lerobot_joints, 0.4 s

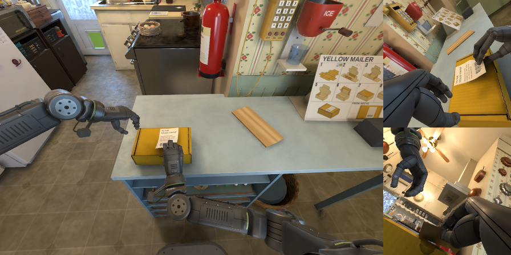R joints 21 14 -76 107 100 69 -84, 456 80 894, 90 22 -37, 39 -6 92, 0, tips 11 36 103, 17 43 105, 2 46 105, -10 39 102, -23 41 91. L joints 72 67 -75 111 97 -48 -21, 503 203 939, 7 -12 -99, -51 85 -14, 26, tips 12 -20 105, 17 -59 106, 3 -58 105, -10 -59 102, -23 -61 92. Torso joints 680. Base. Head -3 48. Camera 139 9 1349, 66 -4 -75, -5 -100 1
{"right_j1.pos": 20.7, "right_j2.pos": 13.8, "right_j3.pos": -75.9, "right_j4.pos": 106.5, "right_j5.pos": 99.8, "right_j6.pos": 69.1, "right_j7.pos": -83.8, "right_grip.pos": 0, "right_thumb_x.pos": 11.3, "right_thumb_y.pos": 36.3, "right_thumb_z.pos": 103.5, "right_index_x.pos": 16.9, "right_index_y.pos": 42.7, "right_index_z.pos": 104.6, "right_middle_x.pos": 1.9, "right_middle_y.pos": 45.5, "right_middle_z.pos": 104.5, "right_ring_x.pos": -9.9, "right_ring_y.pos": 39.1, "right_ring_z.pos": 101.9, "right_little_x.pos": -23.0, "right_little_y.pos": 41.1, "right_little_z.pos": 90.9, "left_j1.pos": 72.0, "left_j2.pos": 67.0, "left_j3.pos": -74.8, "left_j4.pos": 111.2, "left_j5.pos": 97.3, "left_j6.pos": -48.1, "left_j7.pos": -21.4, "left_grip.pos": 32, "left_thumb_x.pos": 12.3, "left_thumb_y.pos": -20.2, "left_thumb_z.pos": 104.5, "left_index_x.pos": 17.4, "left_index_y.pos": -58.7, "left_index_z.pos": 105.5, "left_middle_x.pos": 3.4, "left_middle_y.pos": -58.3, "left_middle_z.pos": 105.5, "left_ring_x.pos": -10.3, "left_ring_y.pos": -59.0, "left_ring_z.pos": 102.4, "left_little_x.pos": -23.1, "left_little_y.pos": -60.8, "left_little_z.pos": 91.7, "t1.pos": 680.3, "forward.pos": 0.0, "left.pos": 0.0, "turn_left.pos": 0.0, "pan.pos": -2.8, "tilt.pos": 48.0}

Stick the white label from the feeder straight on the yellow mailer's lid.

{"right_j1.pos": 20.7, "right_j2.pos": 13.8, "right_j3.pos": -75.8, "right_j4.pos": 106.1, "right_j5.pos": 99.7, "right_j6.pos": 69.0, "right_j7.pos": -82.9, "right_grip.pos": 0, "right_thumb_x.pos": 12.9, "right_thumb_y.pos": 55.0, "right_thumb_z.pos": 95.1, "right_index_x.pos": 16.3, "right_index_y.pos": 23.9, "right_index_z.pos": 94.0, "right_middle_x.pos": 3.7, "right_middle_y.pos": 35.8, "right_middle_z.pos": 99.1, "right_ring_x.pos": -9.2, "right_ring_y.pos": 35.0, "right_ring_z.pos": 99.6, "right_little_x.pos": -23.1, "right_little_y.pos": 41.1, "right_little_z.pos": 90.9, "left_j1.pos": 72.1, "left_j2.pos": 66.9, "left_j3.pos": -74.7, "left_j4.pos": 111.2, "left_j5.pos": 97.4, "left_j6.pos": -48.1, "left_j7.pos": -21.4, "left_grip.pos": 32, "left_thumb_x.pos": 12.5, "left_thumb_y.pos": -19.7, "left_thumb_z.pos": 105.1, "left_index_x.pos": 17.4, "left_index_y.pos": -58.9, "left_index_z.pos": 105.8, "left_middle_x.pos": 3.4, "left_middle_y.pos": -58.5, "left_middle_z.pos": 105.5, "left_ring_x.pos": -10.3, "left_ring_y.pos": -59.0, "left_ring_z.pos": 102.4, "left_little_x.pos": -22.7, "left_little_y.pos": -61.1, "left_little_z.pos": 91.7, "t1.pos": 680.0, "forward.pos": 0.1, "left.pos": -0.1, "turn_left.pos": 0.0, "pan.pos": -2.8, "tilt.pos": 48.0}
